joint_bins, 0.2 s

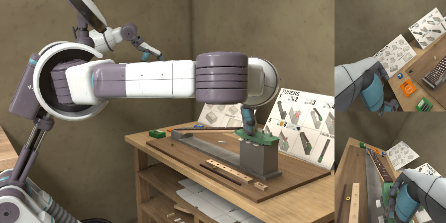R joints 127 57 -106 107 107 -41 -24, 714 -169 168, 3 6 -100, 44 90 6, 0, tips 24 45 132, 27 74 134, 9 54 91. L joints 115 97 -68 121 85 -73 26, 562 517 351, 0 0 -100, -100 0 0, 42, tips 22 -16 147, 21 -101 148, 9 -55 93. Torso joints 426. Base. Camera -19 -1274 566, 33 92 -23, 94 -35 -4

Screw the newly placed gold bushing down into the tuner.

138 130 115 142 79 139 205 1 128 129 128 128 127 127 128 128 126 128 128 128 128 128 128 128 89 128 128 128 128 128 128 128 128 128 128 128 128 128
